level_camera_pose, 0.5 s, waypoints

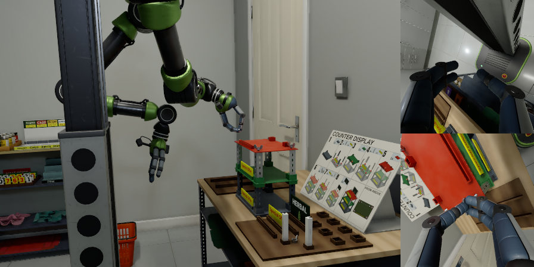R 150 182 1399, 43 89 -15, -84 45 29, 0, tips 0 -6 144, 12 5 145, -12 7 145. L -175 311 1187, -9 74 -67, -38 60 70, 32, tips 0 25 145, 12 -24 147, -12 -24 146. Base. Camera 474, 0 14 99, 100 3 0
R537546600543589485416545529000t500500500i500500500m500500500 L456578547491574433462560570032t500500500i500500500m500500500 B500500500

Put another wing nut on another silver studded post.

R538547600543589486416545529000t500515492i500490495m500489495 Li500500499
